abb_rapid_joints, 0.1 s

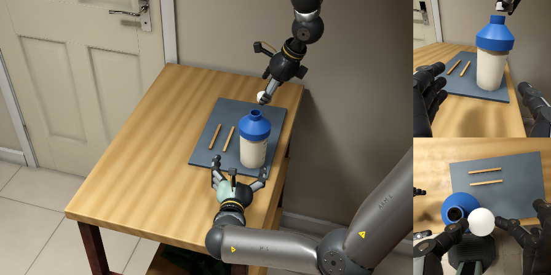R joints 96 44 -115 129 -69 -31 -97, 471 -193 223, 38 -1 -93, -2 -100 0, 34, tips 0 -28 144, 23 77 145, 0 24 146, -23 80 145. L joints 21 20 -35 59 -59 31 86, 495 -16 96, 14 -99 -9, -99 -14 1, 104, tips 0 62 145, 23 -59 146, 0 -60 147, -23 -60 147. Torso joints 901. Base. Camera 280 896 1019, 24 -72 -66, -95 -31 -1
T_ROB_R: MoveAbsJ [96.1,43.8,-114.7,128.8,-68.6,-31.4,-96.9], vmax, fine, tool0;
T_ROB_R: g_MoveTo 34.0;
T_ROB_R: Set_thumb [0.0,-27.6,144.4];
T_ROB_R: Set_index [23.0,77.4,145.0];
T_ROB_R: Set_middle [0.0,24.1,145.8];
T_ROB_R: Set_ring [-23.0,79.6,144.6];
T_ROB_L: MoveAbsJ [20.6,20.3,-35.3,58.6,-59.3,31.4,85.5], vmax, fine, tool0;
T_ROB_L: g_MoveTo 104.0;
T_ROB_L: Set_thumb [0.0,62.0,144.9];
T_ROB_L: Set_index [23.0,-59.5,146.4];
T_ROB_L: Set_middle [0.0,-59.7,146.7];
T_ROB_L: Set_ring [-23.0,-59.8,146.6];
Set_torso [901.0];
Set_base [0.0,0.0,0.0];

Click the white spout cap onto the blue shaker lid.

T_ROB_R: MoveAbsJ [95.9,40.4,-113.9,128.5,-67.9,-31.3,-98.5], vmax, fine, tool0;
T_ROB_R: g_MoveTo 19.5;
T_ROB_R: Set_thumb [0.0,-3.2,135.7];
T_ROB_R: Set_index [23.0,77.1,145.1];
T_ROB_R: Set_middle [0.0,-8.2,130.6];
T_ROB_R: Set_ring [-23.0,79.2,144.9];
T_ROB_L: MoveAbsJ [20.5,20.3,-35.3,58.6,-59.3,31.3,85.5], vmax, fine, tool0;
T_ROB_L: g_MoveTo 104.8;
T_ROB_L: Set_thumb [0.0,62.9,144.7];
T_ROB_L: Set_index [23.0,-59.3,146.3];
T_ROB_L: Set_middle [0.0,-60.1,146.6];
T_ROB_L: Set_ring [-23.0,-59.7,146.5];
Set_base [0.1,-0.1,0.0];
